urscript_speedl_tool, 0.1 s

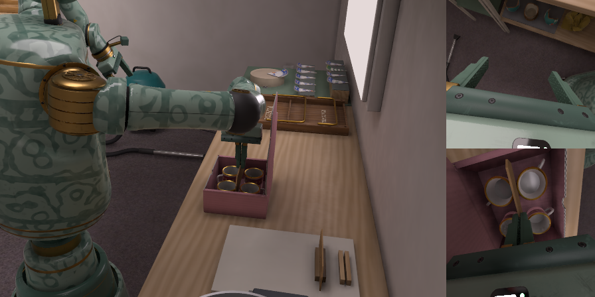R 54 616 1107, -1 100 -8, -98 0 18, 2. L -337 499 1480, 45 85 26, 0 28 -96, 110. Base. Camera 726, 0 46 89, 100 0 0

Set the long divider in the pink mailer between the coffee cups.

speedl(in_tool([-0.010, -0.001, 0.107, 0.00, 0.00, 0.00]), a=5) # right
rq_move(255) # right
speedl(in_tool([0.000, 0.000, 0.000, 0.00, 0.00, 0.00]), a=5) # left
rq_move(0) # left
set_base([0.000, 0.000, 0.00])
